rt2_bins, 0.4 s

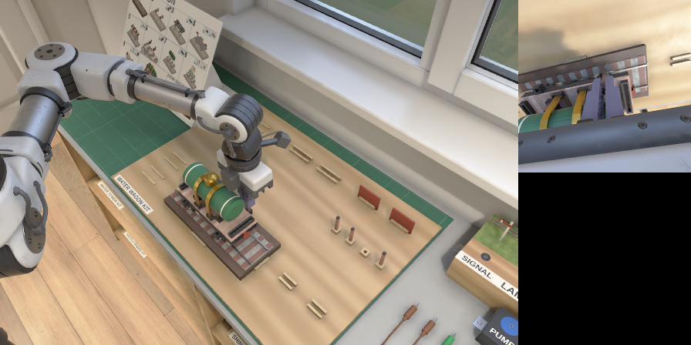R 619 -95 118, 0 0 -100, -17 -99 0, 5. Base. Camera 236 -476 817, 49 44 -75, 62 -78 -5

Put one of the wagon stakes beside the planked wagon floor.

0 128 128 127 128 128 128 218 128 128 128
